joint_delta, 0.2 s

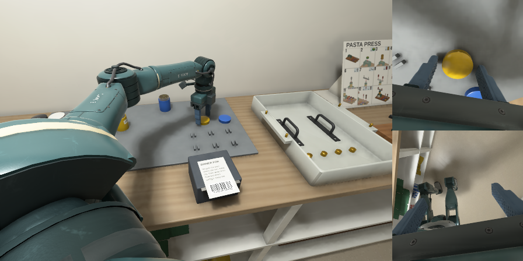R joints -17 141 42 87 -41 103 -150, 391 -279 400, 0 0 -100, 0 -100 0, 110. L joints 82 55 -86 59 -92 85 -75, 546 469 33, 1 -1 -100, 98 19 1, 66. Torso joints 316. Base. Head 45 39. Camera 91 60 455, 55 55 -63, 70 -71 0

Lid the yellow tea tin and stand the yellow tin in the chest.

L492498499497500490499500 B500500500
